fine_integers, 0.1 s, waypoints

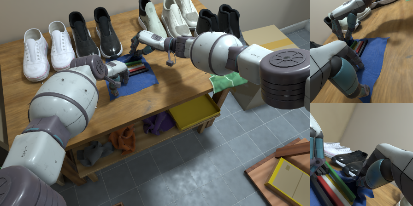R 1021 -24 817, 44 48 -76, 65 41 64, 0, tips 21 47 155, 30 62 155, 6 60 155. L 882 100 781, 2 -2 -100, -67 74 -3, 53, tips 21 -21 153, 30 -93 155, 6 -94 155. Base. Camera 310 220 1495, 50 -25 -83, -43 -90 1
102052,-2432,81673,12667,24774,9945,0,2077,4738,15498,2990,6194,15454,627,5960,15459,88200,9957,78141,-11338,29195,-435,5252,2143,-2056,15314,2980,-9330,15496,619,-9364,15455,0,0,0

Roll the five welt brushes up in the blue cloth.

102011,-2418,81554,12759,24761,9904,0,2287,6880,14814,2915,5253,15077,643,5528,15264,88181,9996,77889,-11274,29222,-473,5147,2245,-2162,15410,2975,-9288,15493,622,-9398,15461,29,13,4
